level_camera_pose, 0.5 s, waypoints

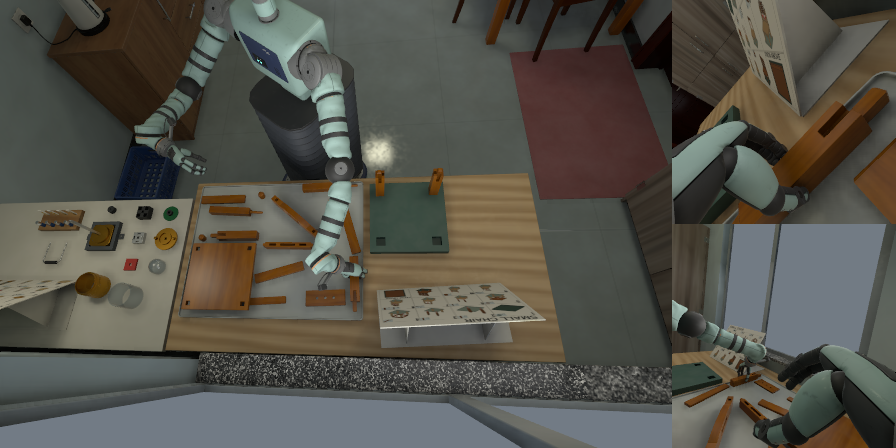R -566 940 617, 74 67 -3, 31 -39 -87, 48, tips 13 9 104, 17 69 105, 3 69 105. L -78 1200 282, 0 100 0, -100 0 0, 27, tips 13 -18 104, 18 -58 105, 4 -59 105. Base. Camera 2007, -11 92 37, 99 12 0
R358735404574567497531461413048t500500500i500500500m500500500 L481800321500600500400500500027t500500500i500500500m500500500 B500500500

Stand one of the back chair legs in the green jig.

R358735404574567497531461413057t500495500i500505500m501505500 L476785326499600505401498515013t501488497i500509498m500505499
